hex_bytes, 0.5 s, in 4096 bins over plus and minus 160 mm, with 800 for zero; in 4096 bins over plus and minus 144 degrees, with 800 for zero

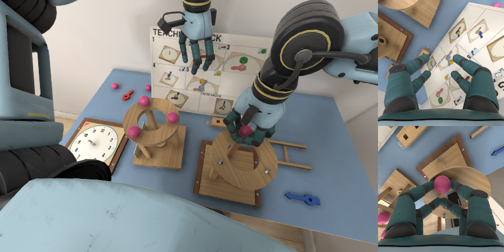R 129 318 174, -5 100 -6, 71 0 -70, 22, tips 18 -16 131, 19 21 132, -19 5 127, -19 -5 127. L 18 268 386, 1 100 0, -42 0 91, 42, tips 19 29 131, 19 -29 131, -19 -29 131, -19 29 131. Head 21 58. Camera 517, 0 85 53, 100 0 0

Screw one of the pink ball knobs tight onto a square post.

8427657F88307F9A5CEFF800800800800800800800800800800800800800800800800800800A0B800800800800800800800800800800800800800800
